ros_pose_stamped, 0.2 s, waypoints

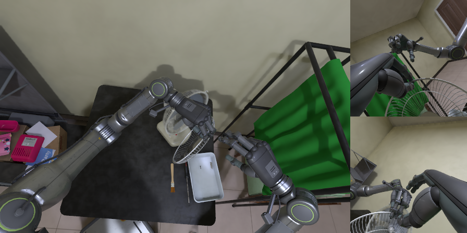R 651 55 533, 0 78 -63, 0 63 78, 75, tips 18 9 148, 28 102 149, 8 102 149, -12 47 79, -26 46 71. L 662 143 444, 15 -64 -75, -15 74 -66, 0, tips 19 -51 147, 27 -64 149, 7 -66 146, -12 -51 67, -26 -50 60. Camera 347 78 1097, 38 27 -88, 75 -65 12
right_pose: {position: {x: 0.6508, y: 0.0552, z: 0.5326}, orientation: {x: 0.001, y: -0.902, z: -0.432, w: 0.000}}
right_gripper: {position: 0.0752}
right_thumb: {thumb_x: 0.0178, thumb_y: 0.0092, thumb_z: 0.1481}
right_index: {index_x: 0.0284, index_y: 0.1024, index_z: 0.1486}
right_middle: {middle_x: 0.0075, middle_y: 0.1020, middle_z: 0.1490}
right_ring: {ring_x: -0.0118, ring_y: 0.0475, ring_z: 0.0787}
right_little: {little_x: -0.0257, little_y: 0.0460, little_z: 0.0706}
left_pose: {position: {x: 0.6622, y: 0.1429, z: 0.4443}, orientation: {x: -0.098, y: 0.931, z: -0.350, w: 0.041}}
left_gripper: {position: 0.0000}
left_thumb: {thumb_x: 0.0191, thumb_y: -0.0514, thumb_z: 0.1467}
left_index: {index_x: 0.0271, index_y: -0.0641, index_z: 0.1486}
left_middle: {middle_x: 0.0068, middle_y: -0.0659, middle_z: 0.1459}
left_ring: {ring_x: -0.0119, ring_y: -0.0514, ring_z: 0.0665}
left_little: {little_x: -0.0261, little_y: -0.0498, little_z: 0.0603}

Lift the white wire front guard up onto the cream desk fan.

right_pose: {position: {x: 0.6505, y: 0.0556, z: 0.5329}, orientation: {x: 0.002, y: -0.900, z: -0.436, w: 0.002}}
right_gripper: {position: 0.0744}
right_thumb: {thumb_x: 0.0179, thumb_y: 0.0093, thumb_z: 0.1475}
right_middle: {middle_x: 0.0074, middle_y: 0.1018, middle_z: 0.1488}
right_ring: {ring_x: -0.0119, ring_y: 0.0478, ring_z: 0.0782}
right_little: {little_x: -0.0251, little_y: 0.0463, little_z: 0.0701}
left_pose: {position: {x: 0.6786, y: 0.1618, z: 0.4543}, orientation: {x: -0.027, y: 0.926, z: -0.364, w: 0.094}}
left_thumb: {thumb_x: 0.0311, thumb_y: -0.0882, thumb_z: 0.1262}
left_index: {index_x: 0.0228, index_y: -0.0405, index_z: 0.1364}
left_middle: {middle_x: 0.0063, middle_y: -0.0550, middle_z: 0.1400}
left_ring: {ring_x: -0.0124, ring_y: -0.0510, ring_z: 0.0670}
left_little: {little_x: -0.0257, little_y: -0.0498, little_z: 0.0603}
